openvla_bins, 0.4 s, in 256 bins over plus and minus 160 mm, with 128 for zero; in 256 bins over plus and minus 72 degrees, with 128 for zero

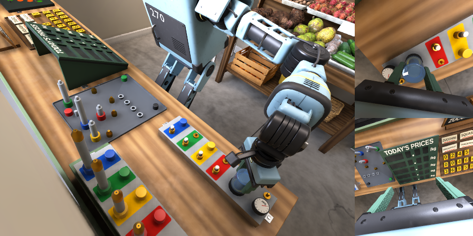R -403 -516 676, -12 67 73, -68 -59 43, 110. L 181 168 550, -13 67 74, -3 -74 67, 49. Base. Camera 575, 12 -67 -73

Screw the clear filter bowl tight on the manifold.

128 128 128 128 128 128 255 128 128 128 126 136 135 105 128 128 128
